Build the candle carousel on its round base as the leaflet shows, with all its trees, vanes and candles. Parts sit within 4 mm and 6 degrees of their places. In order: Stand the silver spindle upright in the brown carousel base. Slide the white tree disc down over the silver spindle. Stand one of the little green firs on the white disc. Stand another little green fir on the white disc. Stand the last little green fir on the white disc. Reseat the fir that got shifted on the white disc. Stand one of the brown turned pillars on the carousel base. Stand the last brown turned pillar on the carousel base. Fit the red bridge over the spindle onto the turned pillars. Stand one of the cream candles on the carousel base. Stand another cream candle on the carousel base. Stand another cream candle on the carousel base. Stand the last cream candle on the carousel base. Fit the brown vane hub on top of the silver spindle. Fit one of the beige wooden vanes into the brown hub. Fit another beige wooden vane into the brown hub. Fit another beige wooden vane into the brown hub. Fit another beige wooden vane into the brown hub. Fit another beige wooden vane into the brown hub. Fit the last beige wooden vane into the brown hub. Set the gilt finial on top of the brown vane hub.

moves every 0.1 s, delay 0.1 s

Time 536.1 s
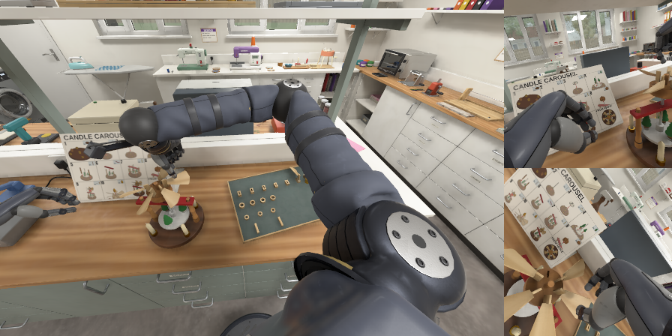C543 R442589345509600503455501589016t515525624i515568625m507543574r490540566l479539560e525539350 L367606322553577535501540409005t515463625i521443626m504443626r488443622l472440609e381582218 E459543

R549516521498483500500e570513500
R547518520499484501500e569516494
R547519519499484501500e567517488
R548520519498484500500e564514482
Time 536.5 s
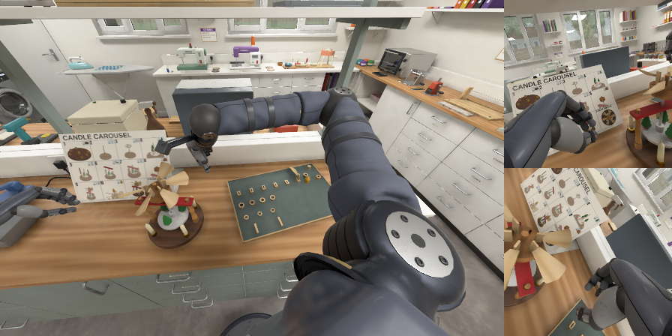C543 R462594354507600503434502575016t515525624i515569625m507543574r490540566l479539560e555545350 L367606322553578534500540408005t515463625i521443626m504443626r488443622l472440609e381582217 E459543

R549519520498484500500
R548519520499484500500
R547519520499484500500
R547520520499484500500
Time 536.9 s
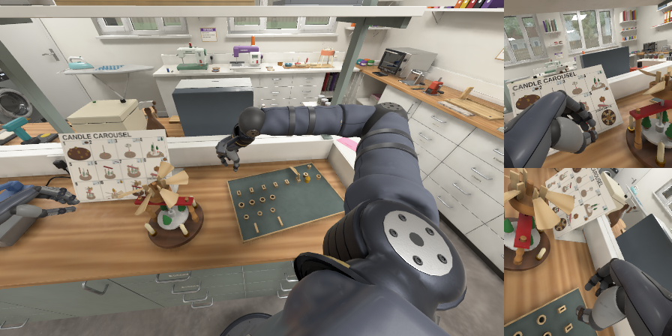C543 R483602363506600503418503557016t515525624i515569625m507543574r490540566l479539560e581550341 L367605322553578534501540408005t515463625i521443626m504443626r488443622l472440609e381582217 E459543

R548519521499484500500
R548519520499484500500
R548519520499483500500
R547519521499483500500
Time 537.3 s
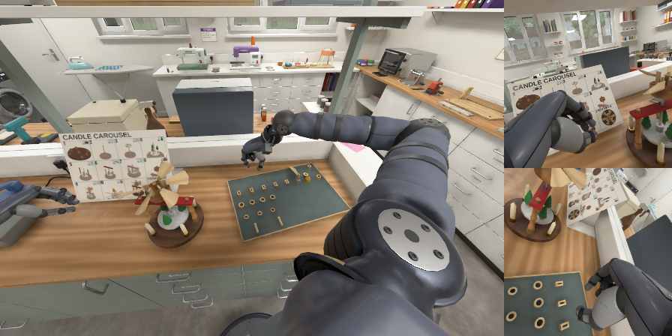C543 R504611372505600502407504537016t515525624i515569625m507543574r490540566l479539560e596554330 L367605322553578534500540409005t515463625i521443626m504443626r488443622l472440609e381582217 E459543

R547519520499483500500
R547519520499483500500
R547519520500483501500
R547519520500483501500
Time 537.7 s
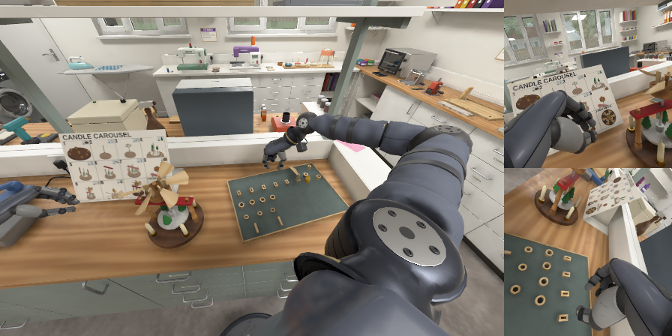C543 R525619381505600502401504513016t515525624i515569625m507543574r490540566l479539560e601555325 L367605322553578534501540409005t515463625i521443626m504443626r488443622l472440609e381582217 E459543

R548519520499484500500
R547519520499484500500
R544521519499483500500
R540523518500484500500e478503521
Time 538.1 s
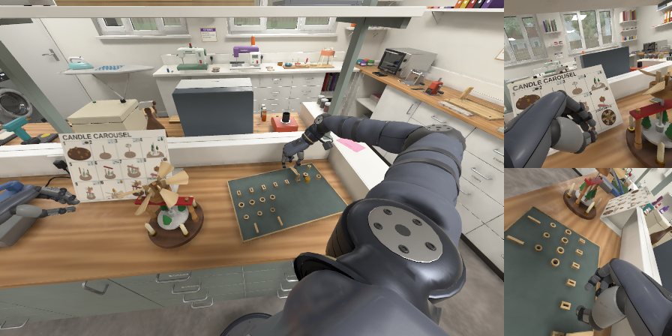C543 R545628389503600501401503489016t515525624i515569625m507543574r490540566l479539560e599555327 L367605322553578535501540409005t515463625i521443626m504443626r488443622l472440609e381582217 E459543

R526523512500488499500e479503519
R513520506500493499500e484503514
R504512502
R501503501501499499500
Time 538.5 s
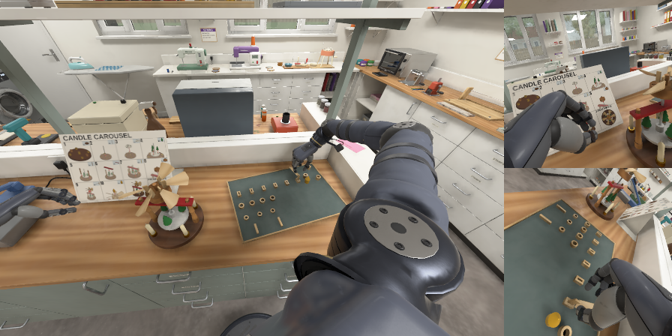C543 R557638394503600500404503471016t515525624i515569625m507543574r490540566l479539560e590557335 L367606322553578534501540408005t515463625i521443626m504443626r488443622l472440609e381582217 E459543

R500500499
hold
hold
hold
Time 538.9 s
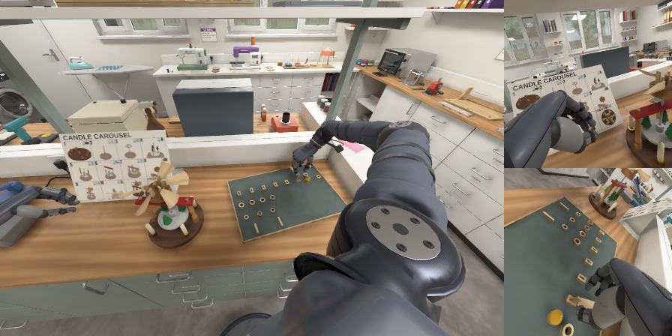C543 R557639395504600501405504470016t515525624i515569625m507543574r490540566l479539560e590557335 L367606322553578534500540409005t515463625i521443626m504443626r488443622l472440609e381582217 E459543

hold
R499499500
R499499501
hold
R500500500
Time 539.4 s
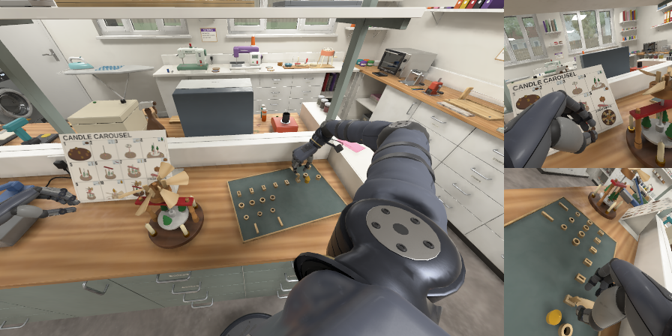C543 R557639395504600501405504470016t515525624i515569625m507543574r490540566l479539560e590557335 L367606322553578534501540408005t515463625i521443626m504443626r488443622l472440609e381582217 E459543

hold
hold
R500505499t500505500i500495500
R500510499500501501500
R500513500i500495500
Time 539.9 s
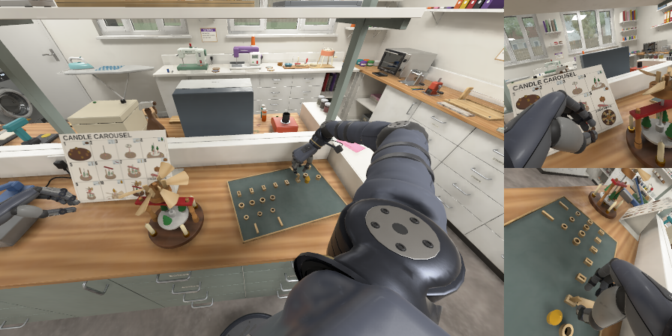C543 R557640395503600501404504471013t515527624i515566625m507543574r490540566l479539560e589558335 L367606322553578534501540409005t515463625i521443626m504443626r488443622l472440609e381582217 E459543

R500512500t500504500i500495500
R500508500i500495500
R500505500t500503500i501495500
Rt500503500i501495500
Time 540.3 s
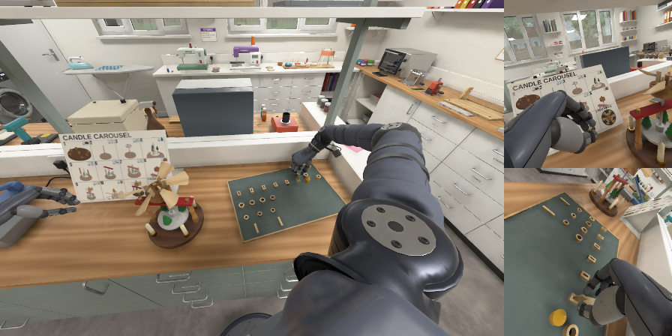C543 R557644395503600501404503471005t515531624i515560626m507543574r490540566l479539560e588559336 L367606322553578534501540408005t515463625i521443626m504443626r488443622l472440609e381582217 E459543

Rt500504500i501495500
Rt500504500i500495500
Rt500504500i500495500
Rt500504500i500495499
